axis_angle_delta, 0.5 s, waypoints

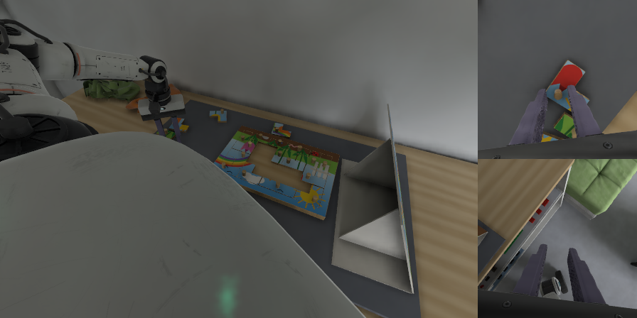R 360 -271 305, 22 -12 -97, -49 -87 0, 34. L 257 673 39, 0 0 -100, -95 32 0, 34. Base. Head 55 47. Camera 116 65 570, 39 56 -73, 82 -57 0

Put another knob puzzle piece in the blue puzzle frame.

right position: 0.0 0.0 0.0; rotation: 0.64 -0.75 0.16 0.2
left position: -0.1 0.1 -0.6; rotation: 0.76 -0.35 0.54 0.1; gripper: 2.7
base: 0.0 0.0 0.0
head: -0.2 0.0
